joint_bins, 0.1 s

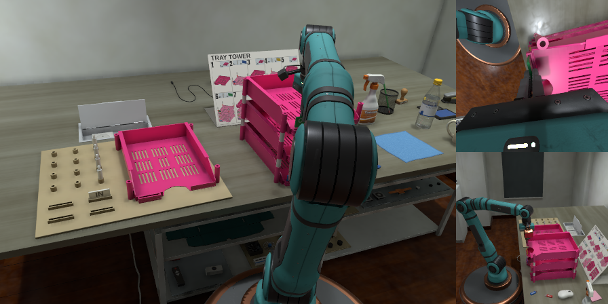R joints 36 -29 120 0 89 61, 304 -177 248, 0 0 -100, 99 -12 0, 4. Camera -483 514 734, 75 -41 -52, -46 -89 4

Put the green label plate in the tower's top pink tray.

127 128 128 128 128 129 0
